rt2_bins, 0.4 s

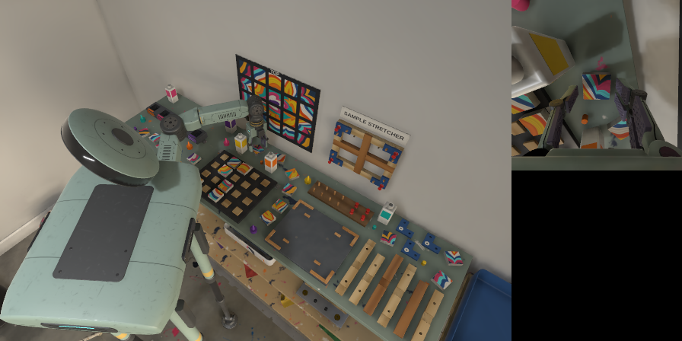R 705 -305 42, 0 0 -100, 57 -82 0, 62. Base. Camera -377 -422 1162, 63 8 -77, 7 -100 -4

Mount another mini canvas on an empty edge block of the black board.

0 128 128 116 128 128 127 123 128 128 128
